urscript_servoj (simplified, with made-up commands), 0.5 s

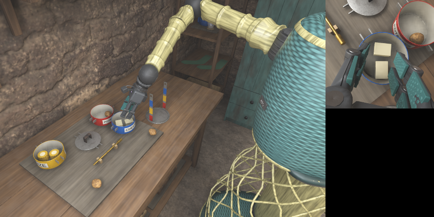R joints 100 50 59 118 56 53 71, 736 -182 124, 46 11 -88, 20 -98 -2, 45. Torso joints 753. Base. Camera 534 633 824, 2 -77 -63, -100 -6 4
servoj([1.7412, 0.8657, 1.0332, 2.0544, 0.9758, 0.9244, 1.2439])
rq_move(152)
set_torso([0.753])
set_base([0.000, 0.000, 0.0000])

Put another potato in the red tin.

servoj([1.7165, 0.8215, 1.0670, 2.1670, 0.9243, 1.1927, 1.6979])
rq_move(107)
